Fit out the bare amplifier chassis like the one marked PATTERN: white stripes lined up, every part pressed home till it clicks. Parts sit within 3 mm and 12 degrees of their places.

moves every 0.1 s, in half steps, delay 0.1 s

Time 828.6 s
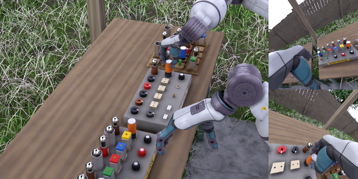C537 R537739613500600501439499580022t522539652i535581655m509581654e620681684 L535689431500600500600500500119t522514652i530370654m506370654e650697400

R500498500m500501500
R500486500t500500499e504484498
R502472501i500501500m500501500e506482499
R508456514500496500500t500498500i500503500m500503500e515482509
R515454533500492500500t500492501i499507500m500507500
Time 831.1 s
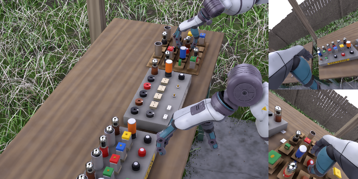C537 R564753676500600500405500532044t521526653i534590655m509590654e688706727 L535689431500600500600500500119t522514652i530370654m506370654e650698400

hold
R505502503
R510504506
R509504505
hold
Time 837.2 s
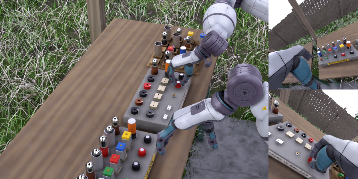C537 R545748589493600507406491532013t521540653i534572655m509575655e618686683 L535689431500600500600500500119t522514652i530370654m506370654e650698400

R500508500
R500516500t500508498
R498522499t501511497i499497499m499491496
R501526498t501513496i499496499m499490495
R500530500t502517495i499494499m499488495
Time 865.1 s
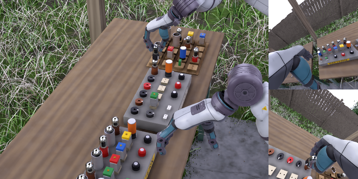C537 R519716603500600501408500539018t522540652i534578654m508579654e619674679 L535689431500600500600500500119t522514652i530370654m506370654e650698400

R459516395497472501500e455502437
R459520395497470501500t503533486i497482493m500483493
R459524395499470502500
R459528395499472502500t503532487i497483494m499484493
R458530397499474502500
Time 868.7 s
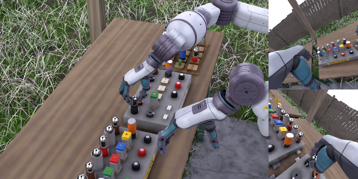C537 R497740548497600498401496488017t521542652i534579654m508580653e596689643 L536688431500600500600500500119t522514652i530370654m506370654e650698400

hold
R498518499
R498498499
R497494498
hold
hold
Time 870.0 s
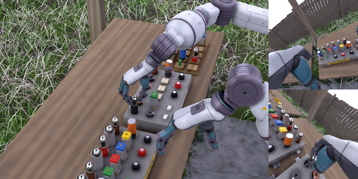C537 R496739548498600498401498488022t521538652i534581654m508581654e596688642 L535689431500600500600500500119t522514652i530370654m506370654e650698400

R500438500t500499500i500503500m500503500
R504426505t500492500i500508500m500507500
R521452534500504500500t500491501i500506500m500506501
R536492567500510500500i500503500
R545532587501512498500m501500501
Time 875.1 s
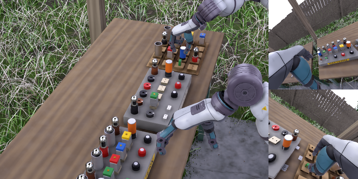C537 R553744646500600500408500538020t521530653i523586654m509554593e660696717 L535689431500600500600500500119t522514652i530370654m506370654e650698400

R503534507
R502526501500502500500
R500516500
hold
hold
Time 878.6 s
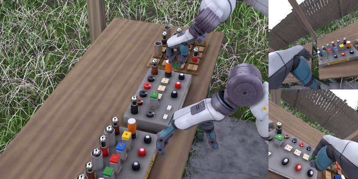C537 R541730592501600500408501539000t521544653i524571654m509555579e619678681 L535689431500600500600500500119t522514652i530370654m506370654e650698400

R479520397
R479524397e446496412
R479530400
R481532409
R483534421
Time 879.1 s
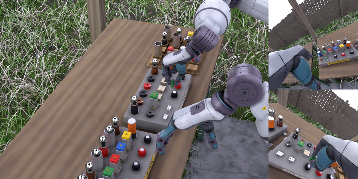C537 R535737566501600500408501539000t521544653i524571654m509556579e605679659 L535689431500600500600500500119t522514652i530370654m506370654e650698400

R487532438
R492530453
R495524471
R496520483
R499512494
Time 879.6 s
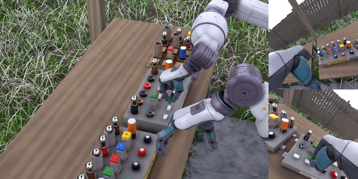C537 R532744552501600500408501539000t521544653i524571654m509556579e600682649 L535689431500600500600500500119t522514652i530370654m506370654e650698400

hold
hold
hold
R497500501502502501500
R494500501504506500500
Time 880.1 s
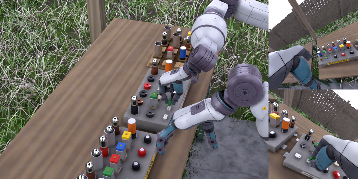C537 R532746552500600500408500539000t521544653i524571654m509556579e599683648 L535689431500600500600500500119t522514652i530370654m506370654e650698400

R497508501
R498514499
R500514500
R500510500
hold
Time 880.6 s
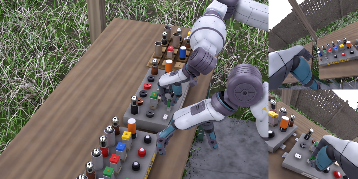C537 R532747552500600502409499542000t521544653i524571654m509556579e599683647 L535689431500600500600500500119t522514652i530370654m506370654e650698400

hold
hold
R500504500500502500500
R503502499
hold
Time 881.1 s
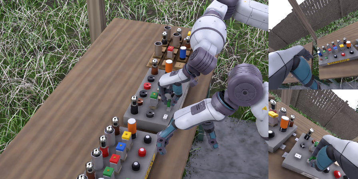C537 R532747552500600502409499542000t521544653i524571654m509556579e599683647 L535689431500600500600500500119t522514652i530370654m506370654e650698400

R503504499
R503502502
hold
R500500500
R498500496
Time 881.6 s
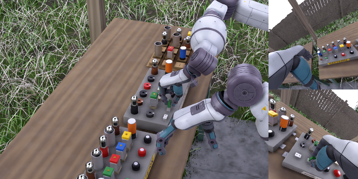C537 R532748552500600502409499542000t521544653i524571654m509556579e599683647 L535689431500600500600500500119t522514652i530370654m506370654e650698400

R498502496
R500504500
hold
hold
hold
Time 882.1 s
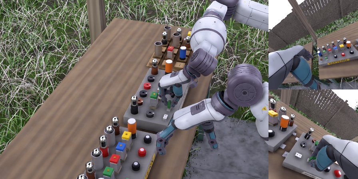C537 R532749552500600502409499542000t521544653i524571654m509556579e598684647 L535689431500600500600500500119t522514652i530370654m506370654e650698400

R500508500t503515495i503484495
R500514500t503518494i503482493
R500516500i503481493
R500518500m500500499
hold
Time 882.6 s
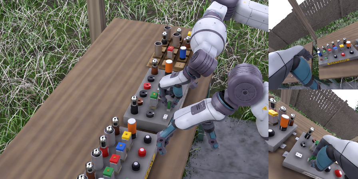C537 R532750552499600502409499542000t521544652i524570654m509556579e598684647 L535689431500600500600500500119t522514652i530370654m506370654e650698400

hold
R500506500
R500496500e503488499
R500496500
hold
hold
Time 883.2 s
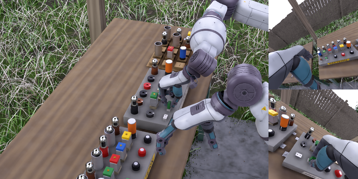C537 R532749552500600502409499542000t521544653i524570655m509556578e599683646 L535689431500600500600500500119t522514652i530370654m506370654e650698400

R500496500
Rt502514496i502486495
R500498500t501505499i501495499
Rt500499500i500501500
R502500501
Ri500501500
R500502500t500499500
R500498500t500497500i499502500
R500486500t501493500i499508499m500498503
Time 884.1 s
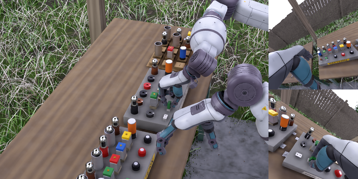C537 R532749552500600502409499542003t521541653i524573655m509556578e599683646 L535689431500600500600500500119t522514652i530370654m506370654e650698400

R500468500t500490500i498512499m500499505
R500442500t500491500i498511500m500499510
R502420504i499506500
R507406516m500500504
R513406532m500500503
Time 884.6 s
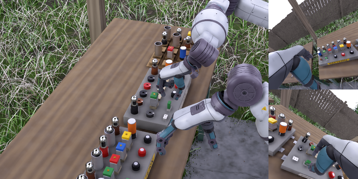C537 R533733553500600502409499542019t521531653i522586654m509554588e601676648 L535689431500600500600500500119t522514652i530370654m506370654e650698400

R523424559m500500503
R528446583
R535466599m500500503
R537480603e553496596
R539490604e557500594
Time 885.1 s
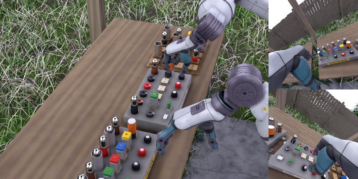C537 R542719577499600501409499542019t521530653i522586654m509554593e612671667 L535689431500600500600500500119t522514652i530370654m506370654e650698400

R538496601501498498500e560508593
R538502601m500501500e561520592
R537506603e565526592
R538510606498500499500e572528589
R539514604e575530584
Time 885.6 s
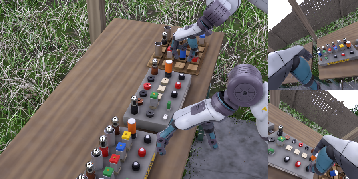C537 R551720601499600501409499541020t521530653i522586654m509554593e629676692 L535689431500600500600500500119t522514652i530370654m506370654e650698400

R540516602e578530579
R538518601501498498500e581532574
R537522600
R537526600
R537528600
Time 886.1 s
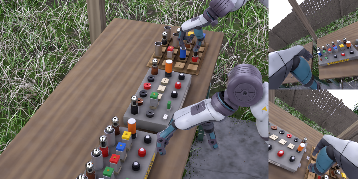C537 R562726628499600501408499540020t521530653i522586654m509554593e651686711 L535689431500600500600500500119t522514652i530370654m506370654e650698400

R537530600500498500500
R538534599
R536536598e601544546
R535542595
R533546591498500499500
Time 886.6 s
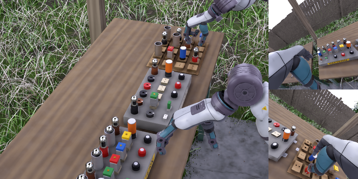C537 R572735654499600501408499539020t521530653i522586654m509554593e677699724 L535689431500600500600500500119t522514652i530370654m506370654e650698400

R531550583
R527550571
R520548552500498500500
R513544536
R506536520
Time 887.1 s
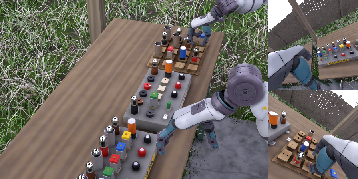C537 R578748670500600500408500538020t521530653i522586654m509554593e695708728 L535689431500600500600500500119t522514652i530370654m506370654e650698400

R504526509
R502514501
hold
hold
hold
R500518500500502500500t500503500i500498500
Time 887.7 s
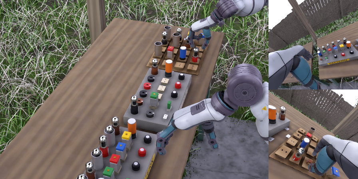C537 R579751671500600500408500538020t521530653i522586654m509554593e697709728 L535689431500600500600500500119t522514652i530370654m506370654e650698400

R503534499t500504500i500497500
R503540499t500504500
R500530500t500504500i500497500
R500518500i500497500
R500508500t500503500i500497500
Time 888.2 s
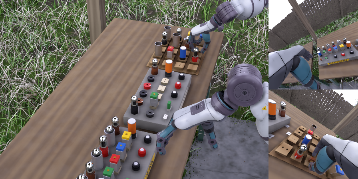C537 R579759671500600500408500539013t521535653i523583654m509554593e698710728 L535689431500600500600500500119t522514652i530370654m506370654e650698400

Rt500503500i500497500
R500502500t500503500i500497500
Rt500503500i500497500
Rt500503500i500496500
Rt500503500
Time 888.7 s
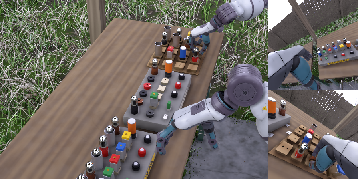C537 R579759671500600500408500539006t521540653i523578655m509555593e698710728 L535689431500600500600500500119t522514652i530370654m506370654e650698400

R500498500t500503500i501496500
R500488500t500503500i501496500
R500474500t500503500
R500450500t500499500i499500500
R498430499501502498500t500504498i500496498m500500499
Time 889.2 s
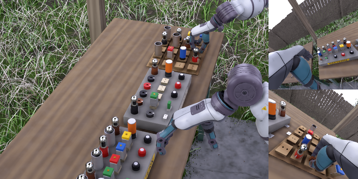C537 R579756671500600500408500539000t522543653i524574655m509555593e697710728 L535689431500600500600500500119t522514652i530370654m506370654e650698400

R495410490t501510497i502490497m500499496
R490404475t501514496i502487496
R480412448m500500496
R470432423i502487496m500500496
R465452405t502513496m500500496e400450471
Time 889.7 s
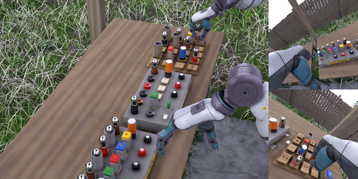C537 R576733664500600500408500540000t521545652i524572654m509554588e684703726 L535689431500600500600500500119t522514652i530370654m506370654e650698400

R462466399m500500496
R462472399m500500496
R461480396
R461488396m500500496
R460490393499498502500e405460444
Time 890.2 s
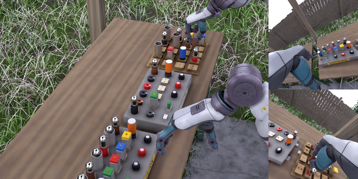C537 R566725637501600500408500540000t521545652i525572654m509554582e657692715 L535689431500600500600500500119t522514652i530370654m506370654e650698400

R460494393e409462439
R461496396m500502499e410466433
R461500396e412472429
R459502395e415474424
R460506393e418476419
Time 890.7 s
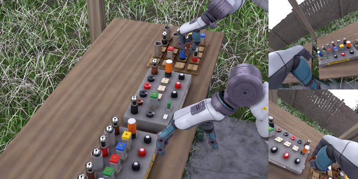C537 R555724610500600500408500539000t521545652i525572654m509556579e633683697 L535689431500600500600500500119t522514652i530370654m506370654e650698400

R462508394
R461508396e432474416
R461510396e435476411
R461512396e439480408
R461516396
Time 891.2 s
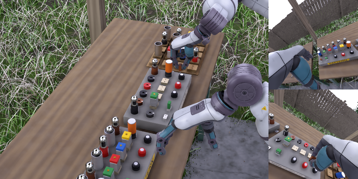C537 R544726582501600500408500539000t521545652i525572654m509556579e614677674 L535689431500600500600500500119t522514652i530370654m506370654e650698400

R461520396
R463526397
R462530399
R462532401
R466536411
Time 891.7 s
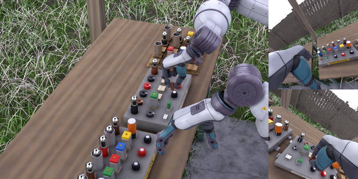C537 R534732555501600500408501539000t521545652i525572654m509556579e600679649 L535689431500600500600500500119t522514652i530370654m506370654e650698400

R472540424
R479542442
R485540460
R490532478
R496526491t503513496
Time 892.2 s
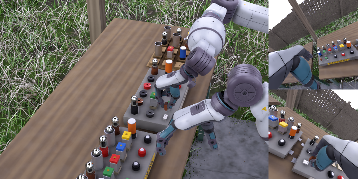C537 R527743539500600500408500539000t521545652i525572654m509556579e595684635 L535689431500600500600500500119t522514652i530370654m506370654e650698400

R500516500
hold
hold
hold
R501498498500504504500
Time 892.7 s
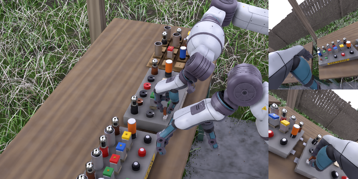C537 R527746538500600500408500539000t522545653i525572654m509556579e595685635 L535689431500600500600500500119t522514652i530370654m506370654e650698400

R504500498499506509500e502488497
R504506498500506507500
R503510499
R500514500
R499512502
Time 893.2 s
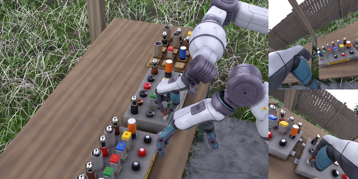C537 R527747538496600500410496543000t522545653i525572654m509556579e595685634 L535689431500600500600500500119t522514652i530370654m506370654e650698400

hold
hold
R500504500
R499502502
R500502504
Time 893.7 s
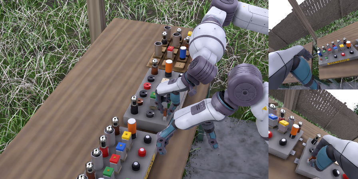C537 R527747538496600500410496543000t522545653i525572654m509556579e595685634 L535689431500600500600500500119t522514652i530370654m506370654e650698400

hold
R498502503
R497500501
R501500498
R504502498
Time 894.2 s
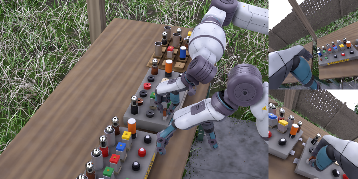C537 R527747538496600500410496543000t522545653i525572655m509556579e595685634 L535689431500600500600500500119t522514652i530370654m506370654e650698400

R503504499
R500504500
R498502499
hold
hold
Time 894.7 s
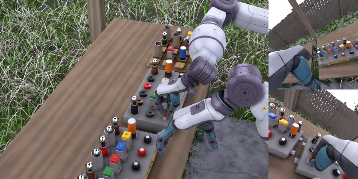C537 R527748538496600500410496543000t522545653i525572655m509556579e595685634 L535689431500600500600500500119t522514652i530370654m506370654e650698400

hold
R500508500t504517494i503483493
R500516500t504518494i503482493
R500518500t504519494i503481493
R500516500i502482493
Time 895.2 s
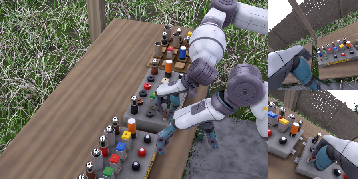C537 R528749538495600500410496543000t523545652i525571654m509556579e594686634 L535689431500600500600500500119t522514652i530370654m506370654e650698400

hold
R497516501
hold
R499516502501502498500
hold
R497516501501500498500
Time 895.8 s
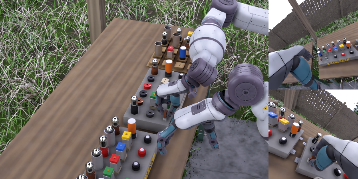C537 R527749538495600500410496543000t522545653i524571654m509556579e594686634 L535689431500600500600500500119t522514652i530370654m506370654e650698400

hold
R499516502
R499514502
R499506502
R499496502
R499494502
hold
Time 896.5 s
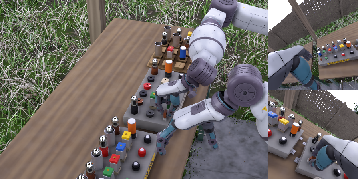C537 R527749538496600500410496543000t522545653i524571654m509556579e594686634 L535689431500600500600500500119t522514652i530370654m506370654e650698400

hold
R500498500t503515495i502486495
Rt501505499i501495499
Rt500499500i500501500
R499500502
hold
R500498500t501500500i500501500
R500486500t500498500i499503500
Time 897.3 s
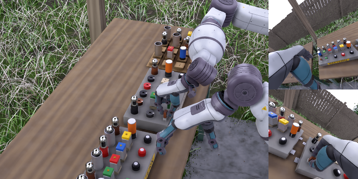C537 R527749538496600500410496543002t522542653i524573654m509556579e594685634 L535689431500600500600500500119t522514652i530370654m506370654e650698400

R500470500t500492500i499508500m500499503
R500446500t500490499i499508500m500499504
R503432507t499494500m500499509
R510444537500494500500m500499505
R517468572501486498500m500500503
